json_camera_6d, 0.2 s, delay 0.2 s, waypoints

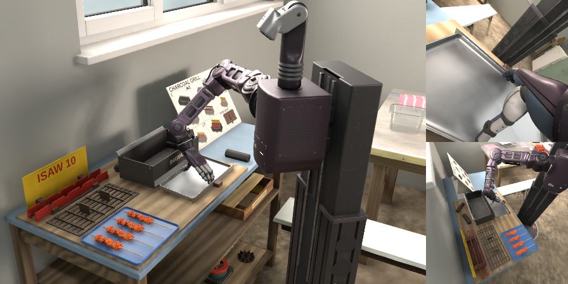R -59 130 1699, -10 89 45, 82 32 -47, 81, tips 12 -22 96, 18 107 92, 3 107 93, -10 110 88, -26 105 71. Base. Camera 844, 2 -91 -41
{"arm": {"position": [-0.059, 0.130, 1.699], "rotation": [0.563, -0.322, 0.761, 0.821, 0.324, -0.470], "gripper": 0.081, "thumb": [0.012, -0.022, 0.096], "index": [0.018, 0.107, 0.092], "middle": [0.003, 0.107, 0.093], "ring": [-0.010, 0.110, 0.088], "little": [-0.026, 0.105, 0.071]}, "base": [0.000, 0.000, 0.000]}

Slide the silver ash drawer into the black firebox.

{"arm": {"position": [-0.059, 0.122, 1.703], "rotation": [0.564, -0.322, 0.760, 0.813, 0.376, -0.444], "gripper": 0.081, "thumb": [0.015, -0.049, 0.064], "index": [0.017, 0.121, 0.080], "middle": [0.004, 0.125, 0.081], "ring": [-0.011, 0.117, 0.082], "little": [-0.026, 0.105, 0.070]}, "base": [0.000, 0.000, 0.000]}
